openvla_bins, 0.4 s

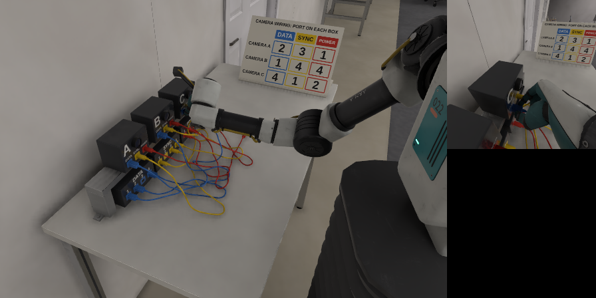R -118 -129 1116, -53 49 70, 41 -58 71, 2, tips 14 36 124, 15 61 125, 7 45 62, -10 43 56, -22 42 51. Base. Camera 722, 1 -79 -62

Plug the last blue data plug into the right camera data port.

128 128 127 128 128 128 17 128 126 128 128 131 128 128 128 128 128 128 128 128 128 128 128 128 128
